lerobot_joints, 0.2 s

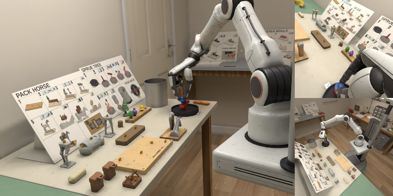R joints 41 39 81 15 88 -122, 583 -260 918, -15 17 -97, 73 69 1, 1, tips 22 50 176, 23 81 178, 9 64 89, -14 60 80, -31 60 72. Torso joints 497. Base. Camera -245 974 1341, 62 -73 -27, -77 -63 -8
{"j1.pos": 40.7, "j2.pos": 39.2, "j3.pos": 80.6, "j4.pos": 15.0, "j5.pos": 87.5, "j6.pos": -122.0, "grip.pos": 1, "thumb_x.pos": 21.6, "thumb_y.pos": 50.0, "thumb_z.pos": 176.1, "index_x.pos": 22.5, "index_y.pos": 81.4, "index_z.pos": 178.3, "middle_x.pos": 9.4, "middle_y.pos": 63.6, "middle_z.pos": 89.1, "ring_x.pos": -14.1, "ring_y.pos": 60.1, "ring_z.pos": 79.9, "little_x.pos": -31.4, "little_y.pos": 59.7, "little_z.pos": 72.3, "t1.pos": 497.4, "forward.pos": 0.0, "left.pos": 0.0, "turn_left.pos": 0.0}

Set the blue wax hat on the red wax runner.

{"j1.pos": 40.6, "j2.pos": 39.6, "j3.pos": 80.6, "j4.pos": 15.3, "j5.pos": 87.0, "j6.pos": -122.1, "grip.pos": 0, "thumb_x.pos": 23.6, "thumb_y.pos": 68.3, "thumb_z.pos": 170.3, "index_x.pos": 26.0, "index_y.pos": 64.0, "index_z.pos": 171.6, "middle_x.pos": 9.3, "middle_y.pos": 63.6, "middle_z.pos": 88.9, "ring_x.pos": -14.2, "ring_y.pos": 59.6, "ring_z.pos": 80.5, "little_x.pos": -30.9, "little_y.pos": 59.7, "little_z.pos": 72.2, "t1.pos": 497.4, "forward.pos": 0.0, "left.pos": 0.2, "turn_left.pos": 0.0}
